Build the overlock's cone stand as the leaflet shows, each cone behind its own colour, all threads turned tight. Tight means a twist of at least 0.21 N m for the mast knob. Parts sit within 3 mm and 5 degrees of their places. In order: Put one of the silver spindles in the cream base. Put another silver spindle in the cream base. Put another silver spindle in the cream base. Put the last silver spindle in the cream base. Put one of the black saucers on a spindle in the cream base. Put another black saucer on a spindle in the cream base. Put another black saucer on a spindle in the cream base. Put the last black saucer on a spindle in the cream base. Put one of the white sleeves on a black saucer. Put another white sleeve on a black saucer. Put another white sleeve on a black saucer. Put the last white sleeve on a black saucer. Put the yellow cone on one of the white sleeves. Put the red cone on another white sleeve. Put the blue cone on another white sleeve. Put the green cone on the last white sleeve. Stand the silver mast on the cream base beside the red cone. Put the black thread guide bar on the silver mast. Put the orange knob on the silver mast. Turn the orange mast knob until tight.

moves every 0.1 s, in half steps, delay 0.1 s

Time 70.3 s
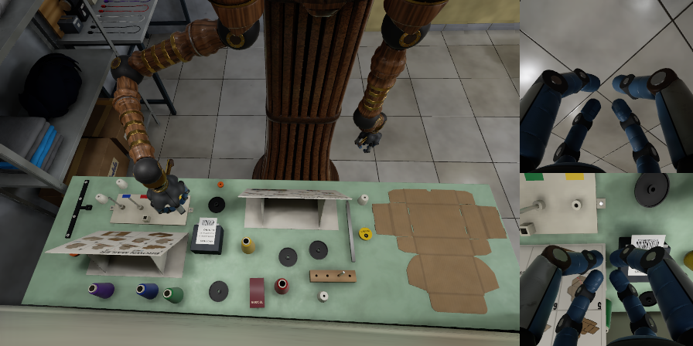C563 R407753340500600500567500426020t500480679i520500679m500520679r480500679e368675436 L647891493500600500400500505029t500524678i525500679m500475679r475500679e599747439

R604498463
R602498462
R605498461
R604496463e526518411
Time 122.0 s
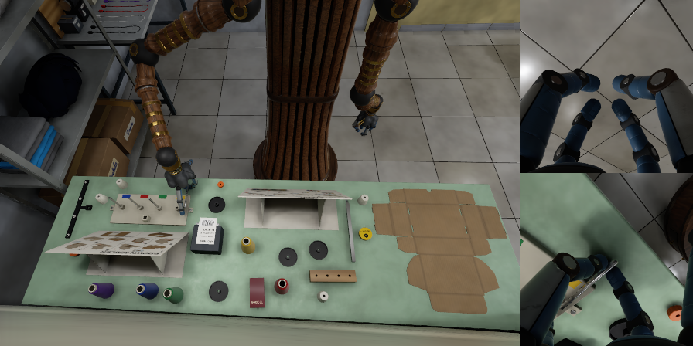C563 R392802384500600500600500498004t500489679i635500667m500513679r363500665e373683474 L648891526500600500400500506029t500524678i525500679m500475679r475500679e600747472

R502468496
R501458494
R501456492
R504456486500498500500
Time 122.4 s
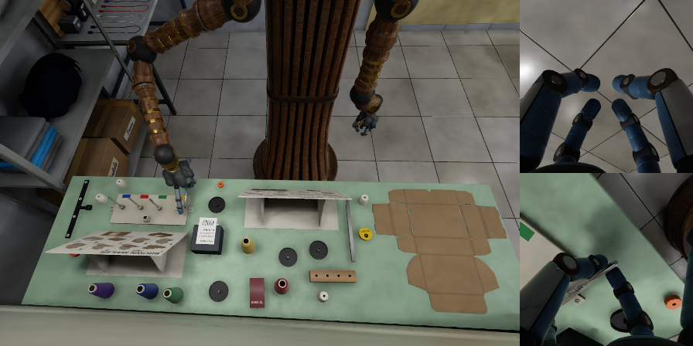C563 R392794383500600500600500497004t500489679i635500667m500513679r365500667e371679474 L648891526500600500400500506029t500524678i525500679m500475679r475500679e600747472

R501460483
R501462478
R502464477
R500476485
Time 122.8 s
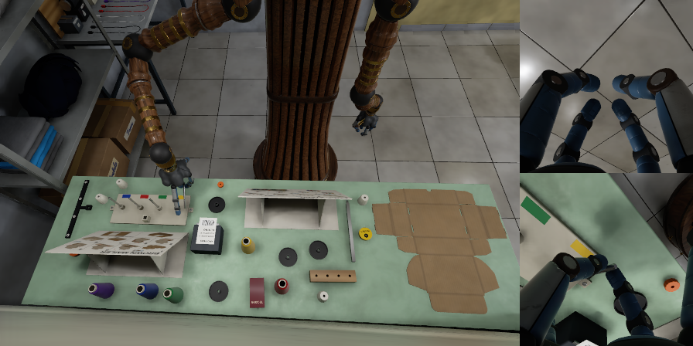C563 R392786378500600500600500498004t500489679i635500667m500513679r365500667e370675471 L648891526500600500400500506029t500524678i525500679m500475679r475500679e600747472

R502490495
R502496501
hold
hold
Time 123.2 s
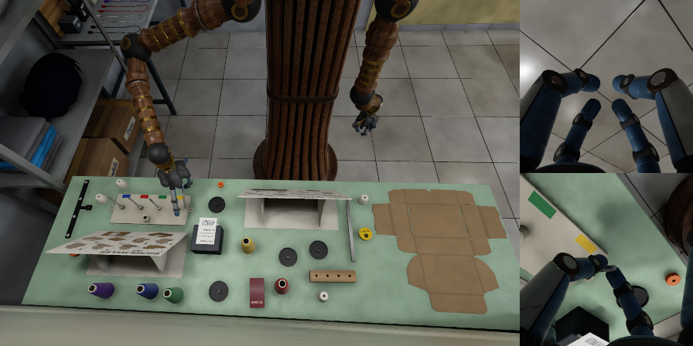C563 R392785377500600500600500498004t500489679i635500667m500513679r365500667e369675471 L648891526500600500400500506029t500524678i525500679m500475679r475500679e600747472

R502488490
R501476477
R501472468
R502474466e497486468
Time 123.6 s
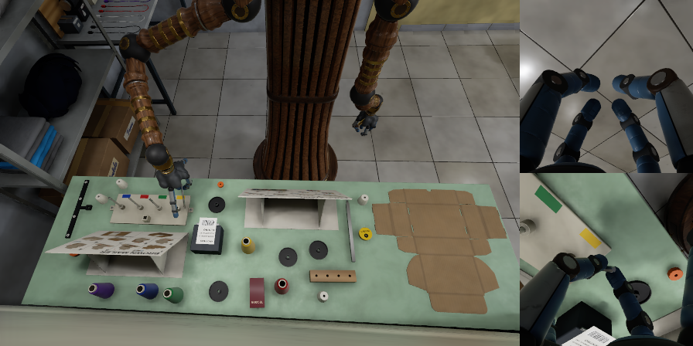C563 R392781374500600500600500498004t500489679i635500667m500513679r365500667e369674468 L648891526500600500400500506029t500524678i525500679m500475679r475500679e600747472

R503478464e498488464
R500480461e500492465
R500484461
R500488461
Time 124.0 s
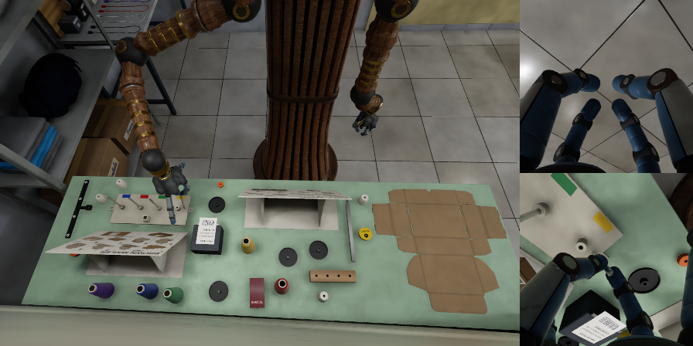C563 R392777365500600500600500498004t500489679i635500667m500513679r365500667e369671461 L648891526500600500400500506029t500524678i525500679m500475679r475500679e601746472

R501492463
R501496468
R503496479
hold
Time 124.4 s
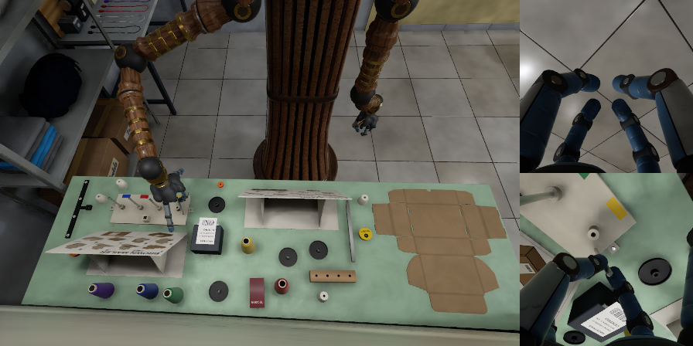C563 R392776357500600500600500498004t500489679i635500667m500513679r365500667e370672453 L648891526500600500400500506029t500524678i525500679m500475679r475500679e601746472

hold
R501498503
R501496503t500504498i504500497m500494497r499500499
R502484501t500506497i502500498m500492496r501500501
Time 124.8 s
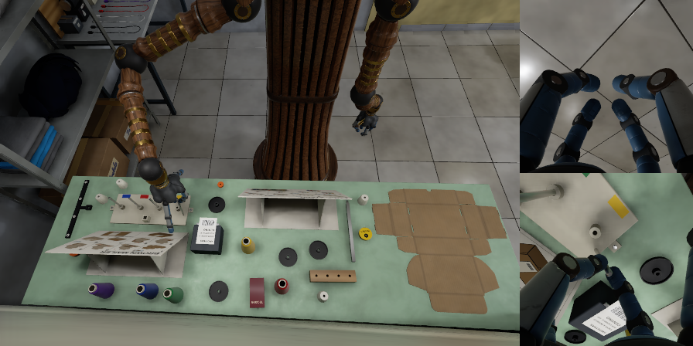C563 R392776357500600500600500498004t500489679i635500667m500513679r365500667e370672452 L648891526500600500400500506029t500524678i525500679m500475679r475500679e601746472

R502466501i500499500r503500502
R499460502502504501500i498500501m500491496r505500503
R497464501504510500500i499500500m500491495r503500502
R496476500508514497500r504500503
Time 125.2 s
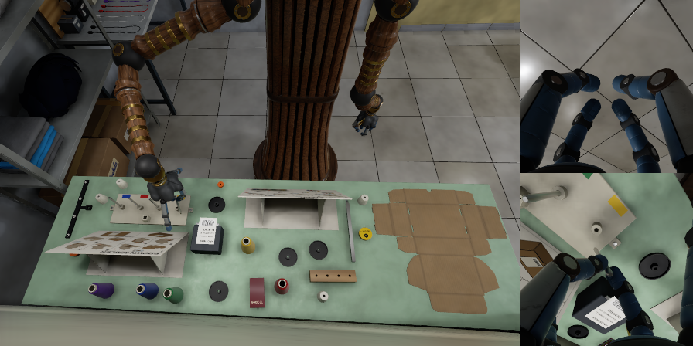C563 R391769357500600502600500495004t500489679i630500670m500512679r369500669e369668452 L648891526500600500400500506029t500524678i525500679m500475679r475500679e601746472

R492486499511518496500i502500498r506500503e501490478
R491492500511522496500r504500502
R492494499512522497500
R491496500512522497500r504500502
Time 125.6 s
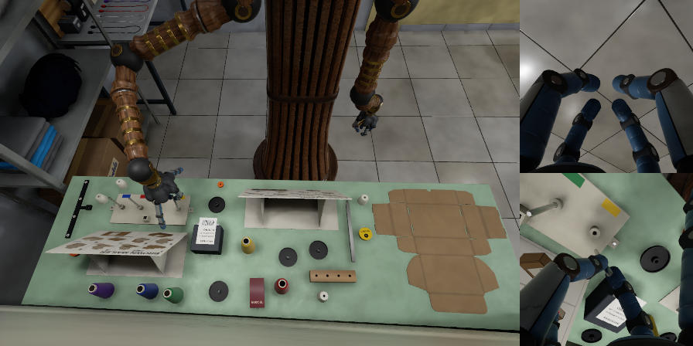C563 R389767356504599510598498479003t500489679i626500673m500512679r373500672e369667448 L648891526500600500400500506029t500524678i525500679m500475679r475500679e600747472

R491498500512522497500
R491498500512520497500
R491496500512520497500
R492498499511522496500
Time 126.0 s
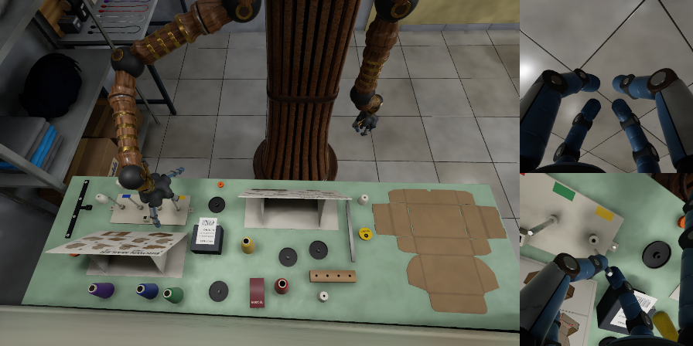C563 R387767356509598517594498465003t500489679i626500673m500512679r377500674e371668444 L648891526500600500400500506029t500524678i525500679m500475679r475500679e600746472

R491498500511522496500
R491498500512520497500
R491498500512520499500e507498475
R494502499507514499500e505500483
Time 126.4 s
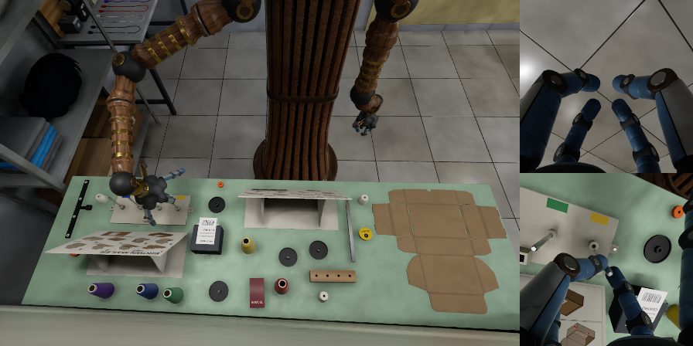C563 R385767356516596525585499448003t500489679i626500673m500512679r378500674e373669438 L648891526500600500400500506029t500524678i525500679m500475679r475500679e600747472

R496506500504508500500
R501506503503504499500
hold
hold
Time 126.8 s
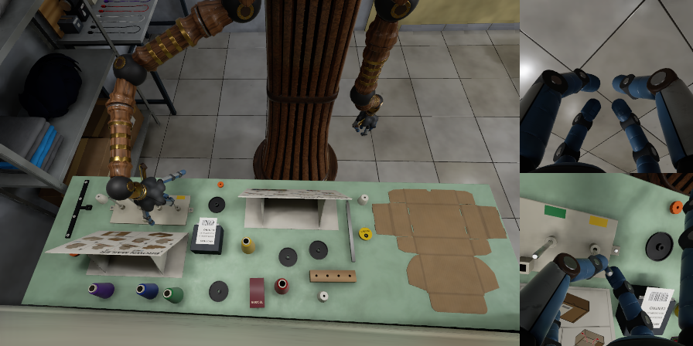C563 R384769356518595526583500445003t500489679i626500673m500512679r378500674e373670437 L648891526500600500400500506029t500524678i525500679m500475679r475500679e600747472

hold
R502498501502500501500
R502500501503500499500
R503502499503500497500
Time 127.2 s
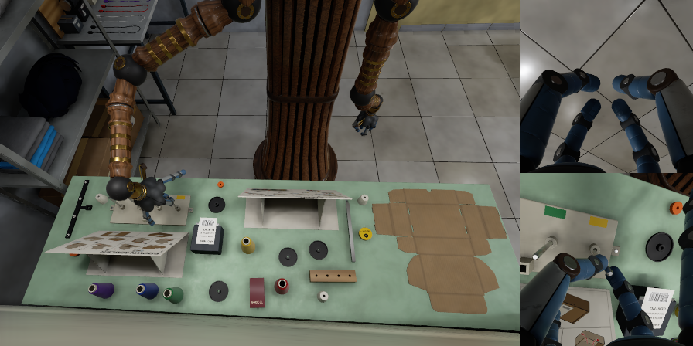C563 R384769356518594527583500445003t500489679i626500673m500512679r378500674e374670436 L648891526500600500400500506029t500524678i525500679m500475679r475500679e600747472

hold
R502500501503500499500
hold
hold
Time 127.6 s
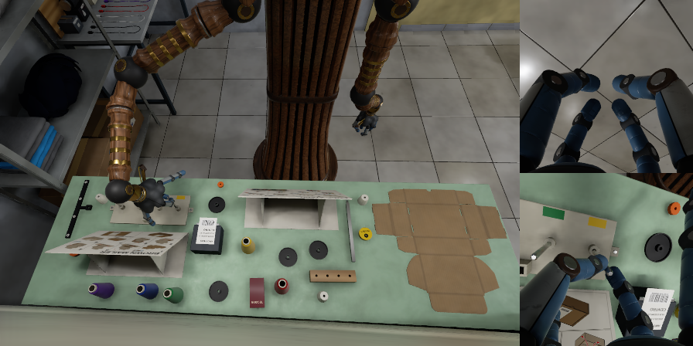C563 R384770356519594529583500445003t500489679i626500673m500512679r378500674e375671434 L648891526500600500400500506029t500524678i525500679m500475679r475500679e600747472

hold
R501498503
R500498504
hold
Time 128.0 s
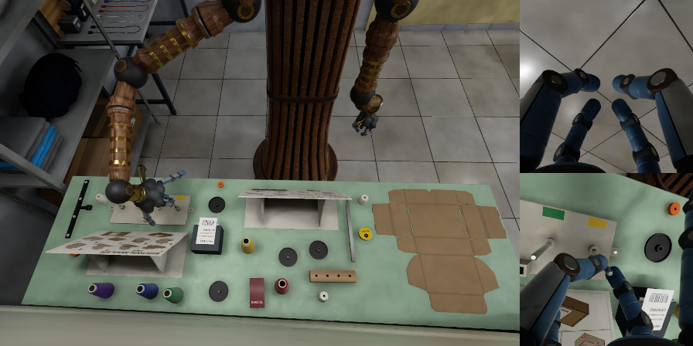C563 R384770356519594529583500445003t500489679i626500673m500512679r378500674e375671434 L648891526500600500400500506029t500524678i525500679m500475679r475500679e600747472

hold
R504502502
R504506502t500506496i506500496m500492496r501500501
R501508503
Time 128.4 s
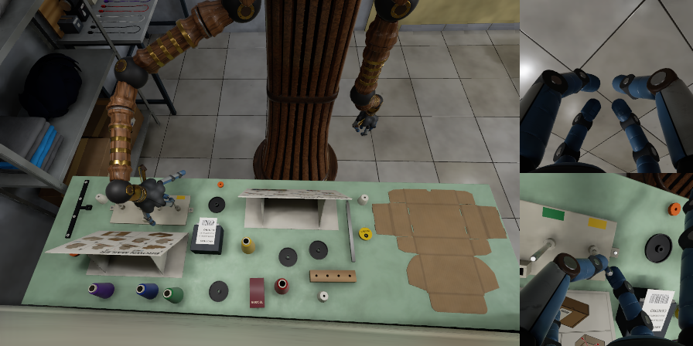C563 R384770356519594529583500445003t500489679i626500673m500512679r378500674e375671435 L648891526500600500400500506029t500524678i525500679m500475679r475500679e600747472

R501508503
hold
hold
hold
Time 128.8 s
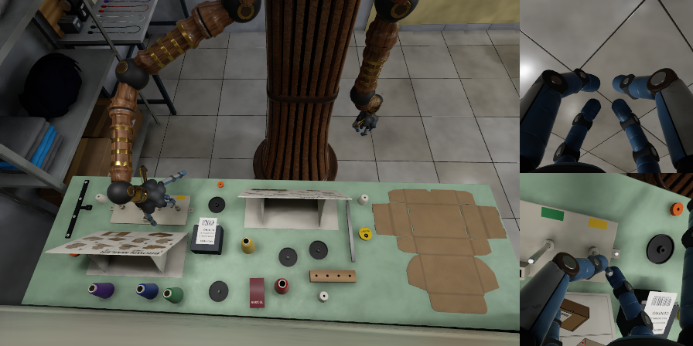C563 R384772356519594529583500445004t500489679i629500671m500512679r378500675e375672434 L648891526500600500400500506029t500524678i525500679m500475679r475500679e600747472

R502506501
R502514501
R502516501
R501512503
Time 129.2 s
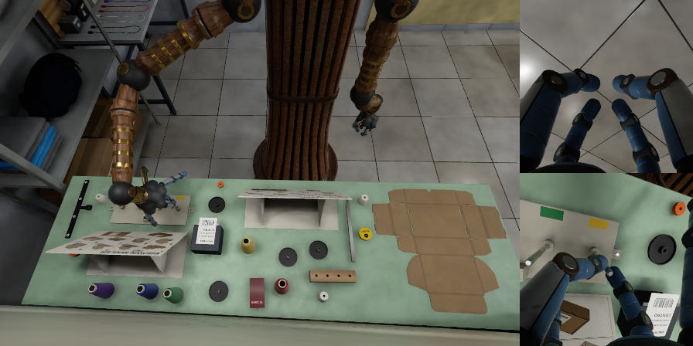C563 R384775356519594529583500445004t500489679i629500671m500512679r379500675e376674434 L648891526500600500400500506029t500524678i525500679m500475679r475500679e600747472

R501506503
hold
hold
Rt500504498i502500498m500494497r499500499
Rt500501499i501500499m500498499r500500499
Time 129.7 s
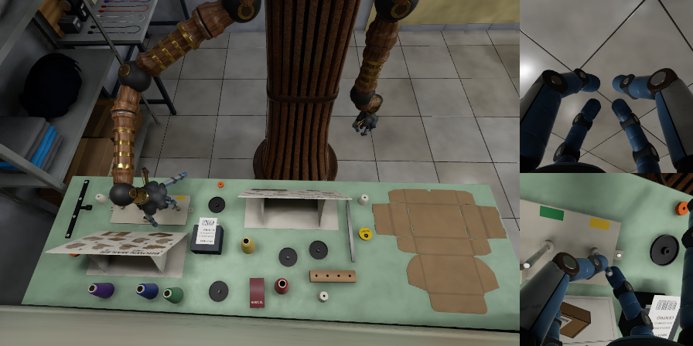C563 R384776356519594529583500445004t500489679i629500671m500512679r379500675e376675434 L648891526500600500400500506029t500524678i525500679m500475679r475500679e600747472

Rt500499500i501500500m500501500r500500501
Rt500499500r500500501
Rt500498500i503500498m500502500r501500501
Rt500498500m500503500
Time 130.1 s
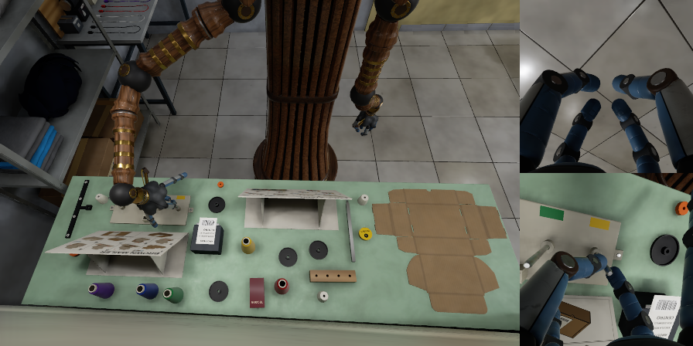C563 R384776356519594529583500445007t500487679i628500672m500513680r377500675e376675434 L648891526500600500400500506029t500524678i525500679m500475679r475500679e600747472

Rt500495500i503500498m500506500r495500496
Rt500494500i510500493m500506500r478500486
Ri511500492r480500487
Ri510500493m500502500r483500489
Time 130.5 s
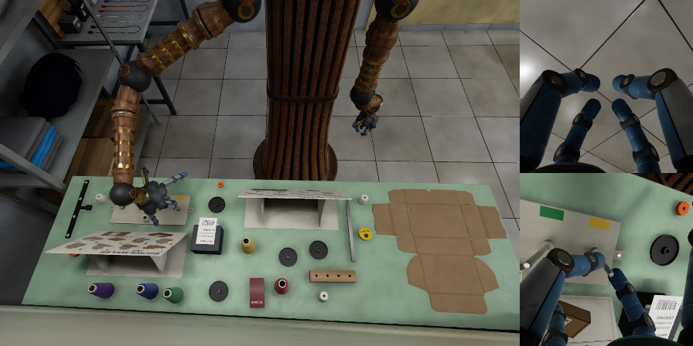C563 R384776356519594529583500445017t500482679i634500667m500519679r374500673e376675434 L648891526500600500400500506029t500524678i525500679m500475679r475500679e600747472

R504496502i506500495r484500488
R504480502i505500495e495486498
R501466503i505500496e490478502
R499462502i505500496
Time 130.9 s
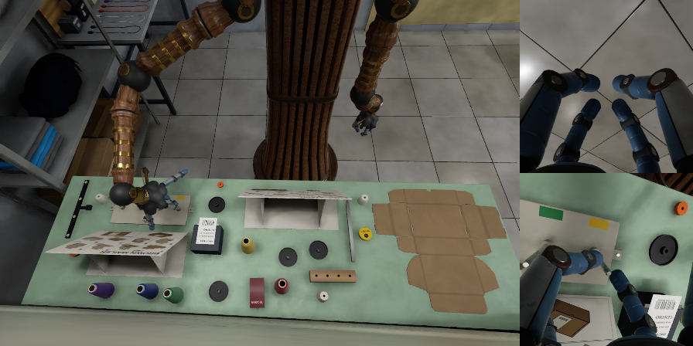C563 R384773356519594529583500445020t500480679i640500663m500520679r358500661e375672434 L648891526500600500400500506029t500524678i525500679m500475679r475500679e600747472

R504470502i503500497r497500497
R504482502i504500496r497500497
hold
Rr496500496
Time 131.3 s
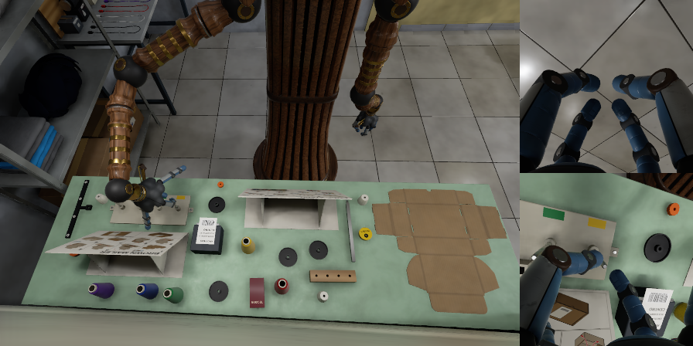C563 R384769356519594529583500444020t500480679i643500660m500520679r357500660e374670435 L648891526500600500400500506029t500524678i525500679m500475679r475500679e600747472

hold
Rt500499500m500501500
Rt500487505i496500504m500513504r501500501
Rt500459509i484500512m500542509r513500509
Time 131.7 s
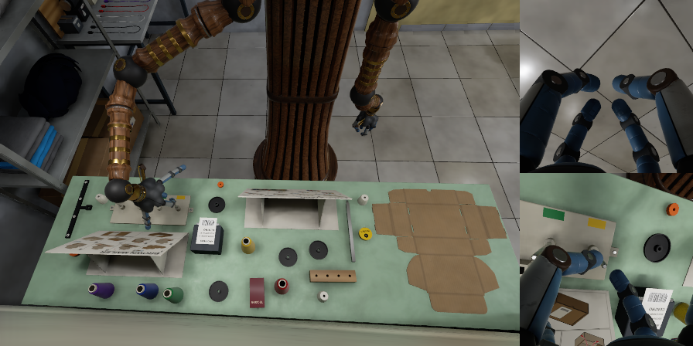C563 R384769356519594529583500444025t500478680i645500658m500522680r357500660e374670435 L648891526500600500400500506029t500524678i525500679m500475679r475500679e600747472

Rt500439507i472500518m500562507r525500515
Rt500432498i469500517m500573497r530500516
Rt500448491i478500510m500556491
Rt500469491m500533491
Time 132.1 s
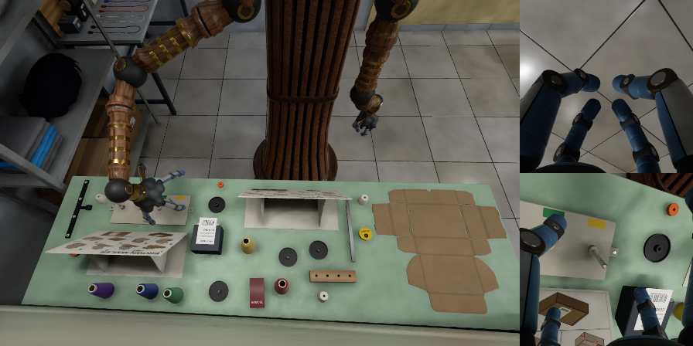C563 R384769356519594529583500445173t500403684i614500677m500596684r386500677e374670435 L648891526500600500400500506029t500524678i525500679m500475679r475500679e600747472

hold
hold
hold
hold
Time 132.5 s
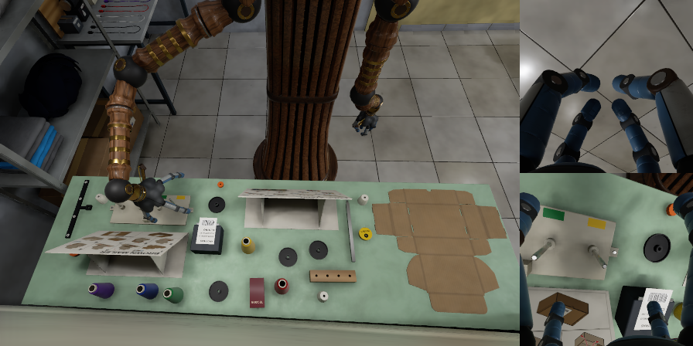C563 R384769356519594529583500445196t500390679i610500678m500609679r389500679e374670435 L648891526500600500400500506029t500524678i525500679m500475679r475500679e600747472

R507478494497502501500t500511500i494500501m500496500r505500500
R515458487497504503500t500514500i489500500m500490500r511500500
R526442474493506506500t500512500i487500500m500488500r512500500
R541436461490508507500t500507500i489500500m500489500r512500500e493466490
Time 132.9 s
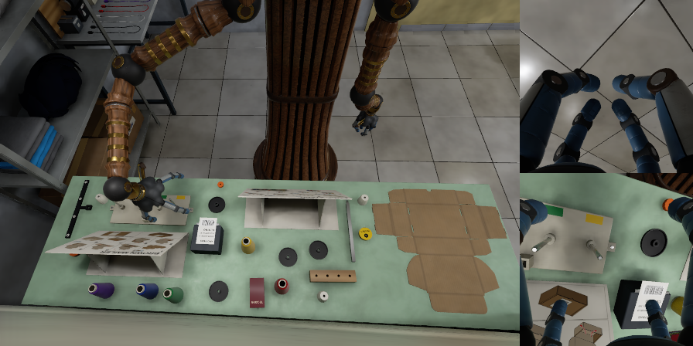C563 R386763354518595527582501443182t500401679i602500679m500602679r397500679e373668435 L648891526500600500400500506029t500524678i525500679m500475679r475500679e600747472

R549436452488510508500t500505500i488500500m500489500r512500500
R555442445487510510500t500504500i488500500m500489500r512500500
R556444442486512511500t500505500i488500500m500489500r512500500
R556444442486512511500t500506500i488500500m500489500r512500500
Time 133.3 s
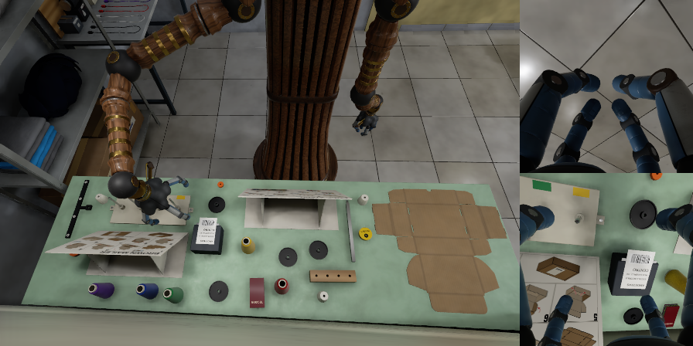C563 R397750342513598517577501437161t500408679i587500679m500589679r412500679e373662432 L648891526500600500400500506029t500524678i525500679m500475679r475500679e601746472

R557444444485512509500t500508500i488500500m500489500r512500500
R555446443486512511500t500508500i488500500m500489500r512500500e510470463
R552448446486510511500t500509500i488500500m500489500r512500500e512466457
R547454453490508509500t500509500i488500500m500489500r512500500
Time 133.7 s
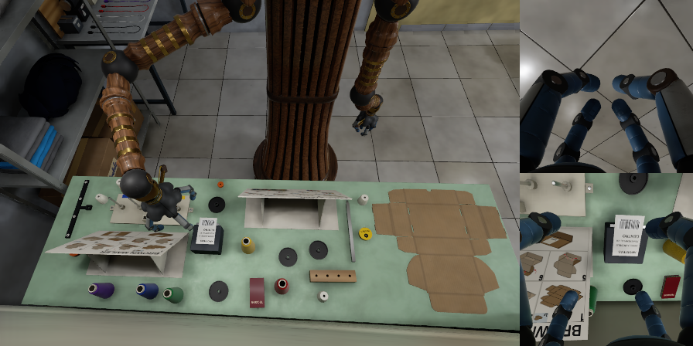C563 R410737327503600504570501429136t500418679i572500679m500574679r428500679e375654422 L648891526500600500400500506029t500524678i525500679m500475679r475500679e600747472

R537464466493506506500t500509500i488500500m500488500r512500500
R525476478494504504500t500509500i488500500m500488500r512500500
R510488491t500510500i488500500m500488500r512500500
Rt500512500i488500500m500488500r512500500
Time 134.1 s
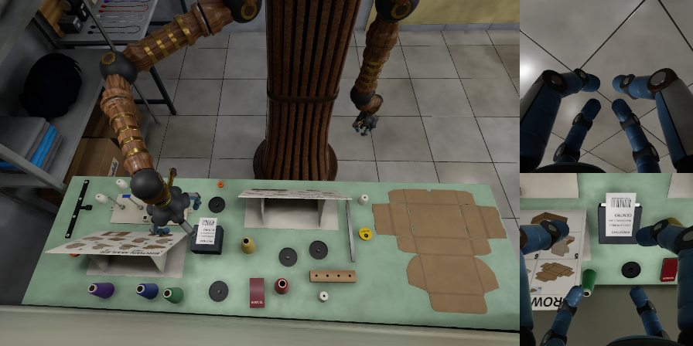C563 R415731321500600500568500426111t500430679i558500679m500561679r442500679e377652418 L648891526500600500400500506029t500524678i525500679m500475679r475500679e600747472

Rt500512500i488500500m500487500r512500500
Rt500512500i488500500m500487500r512500500
R504496502t500512500i488500500m500487500r512500500
R504496502499502502500t500512500i488500500m500487500r512500500
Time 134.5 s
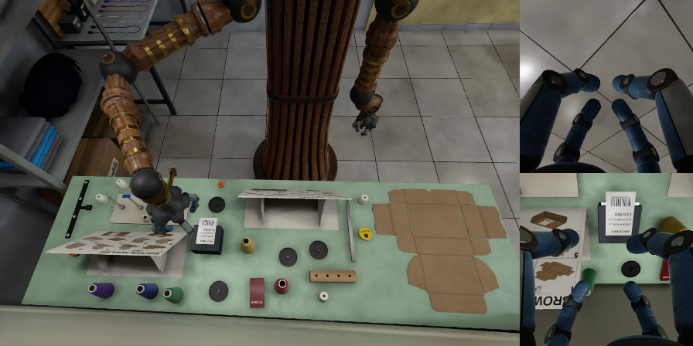C563 R415731321501600500568500426081t500445679i544500679m500546679r456500679e377652418 L648891526500600500400500506029t500524678i525500679m500475679r475500679e600747472

Rt500512500i488500500m500487500r513500500 B505503500
R501498503500500500500t500512500i488500500m500487500r513500500 B514509500
Rt500512500i489500500m500487500r511500500 B525516500
Rt500512500i494500500m500493500r506500500 B536523500
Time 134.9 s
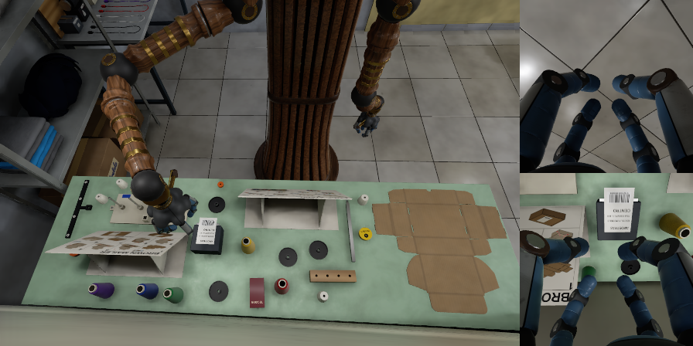C563 R417731318500600500567499426055t500458679i532500679m500533680r469500679e379652415 L650891522500600500400500506029t500524678i525500679m500475679r475500679e602747469

Rt500512500i496500499m500495499r504500499 B544528500
Rt500502499i495500498m500495498r505500498 B549531501
Rt500507496i485500493m500485493r515500493 B550532501
Rt500504500i499500500m500499500r501500500 B549531500
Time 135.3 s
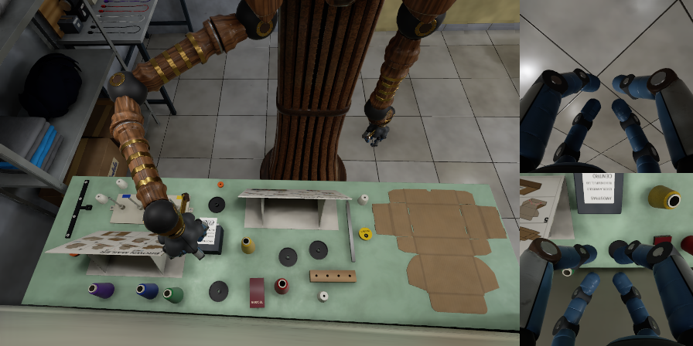C563 R431732292500600500567500426034t500469678i523500677m500523677r477500677e393652389 L664891498500600500400500505029t500524678i525500679m500475679r475500679e616747445

Rt500507498i494500497m500493497r506500497 B546529500
Rt500513495i486500492m500485492r514500492 B540525500
Rt500500501i505500502m500505502r495500502 B531520501
Rt500501500i500500501m500501500r500500501 B521514501
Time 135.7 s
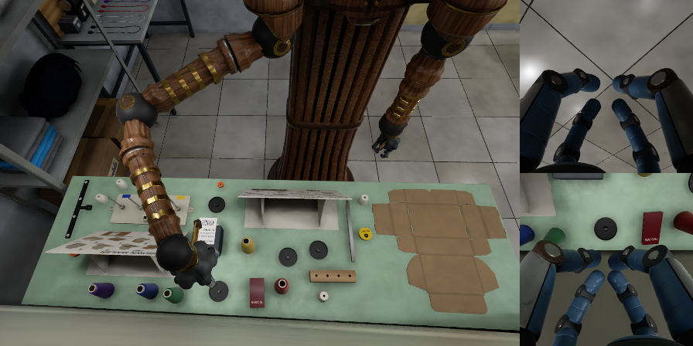C563 R442732274500600500567500426012t500481674i513500672m500512673r487500672e403652371 L674891480500600501400500505029t500524678i525500679m500475679r475500679e626747426

Rt500494504i513500506m500513506r487500506 B510506500
Rt500497502i507500503m500508503
hold
hold
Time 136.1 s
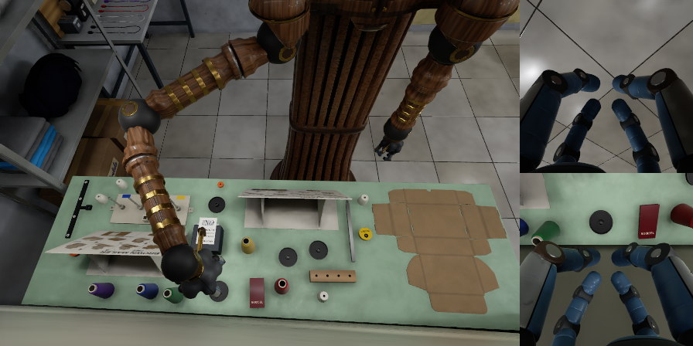C563 R443731272500600500567500426029t500475678i524500678m500524678r476500678e404652369 L675891478500600500400500505029t500524678i525500679m500475679r475500679e628747423

Rr499500501
hold
hold
hold
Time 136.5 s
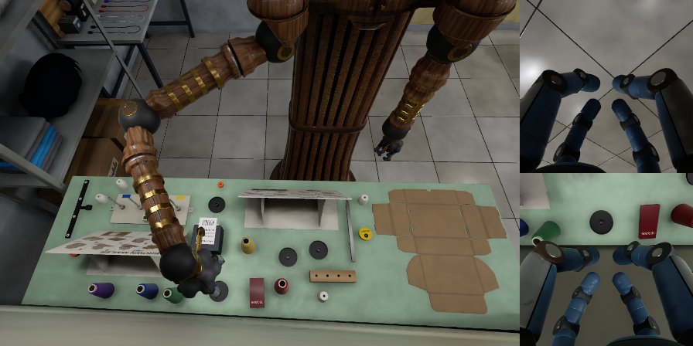C563 R443732272500600500567500426032t500474679i525500678m500526679r474500679e405652368 L675891477500600500400500505029t500524678i525500679m500475679r475500679e628747424

hold
hold
R501518503
R504542502
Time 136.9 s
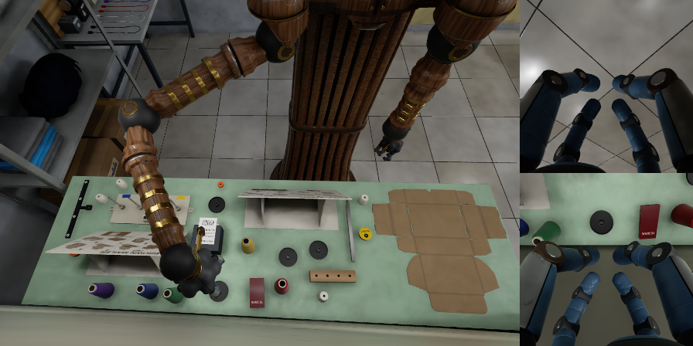C563 R442732272500600500567500426032t500474679i525500678m500526679r474500679e404652369 L675891478500600500400500505029t500524678i525500679m500475679r475500679e628747424

R505566502
R503580503e510538498
R502588505
R502588505
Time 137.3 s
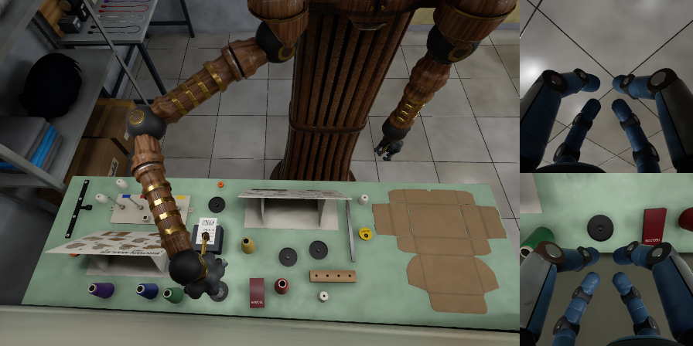C563 R443750272500600501567500426032t500474679i525500678m500526679r474500679e407662368 L675891477500600500400500505029t500524678i525500679m500475679r475500679e627747424

R505586504
R503576503e516536494
R501554503
R503534503
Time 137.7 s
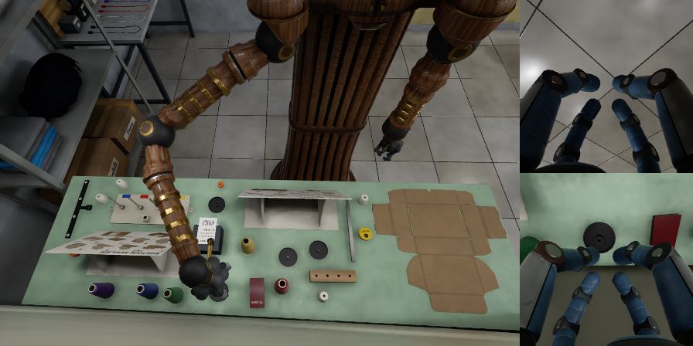C563 R443766273500600501567500426032t500474679i525500678m500526679r474500679e410669368 L675891478500600500400500505029t500524678i525500679m500475679r475500679e627747424

R503514503
R503502503
hold
hold
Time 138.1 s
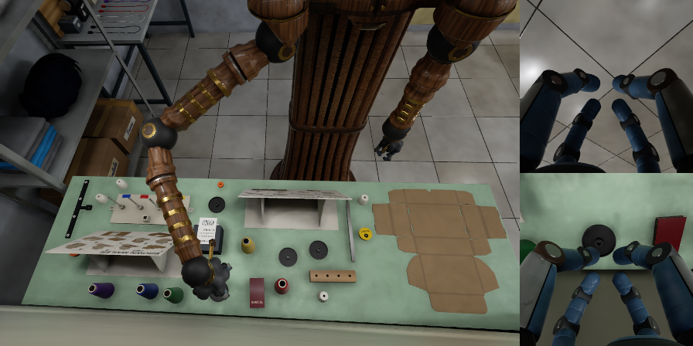C563 R443770273500600500567500426032t500474679i525500678m500526679r474500679e410672368 L675891478500600500400500505029t500524678i525500679m500475679r475500679e627747424

R498520499
R493546495
R491570490
R490582489e530538482
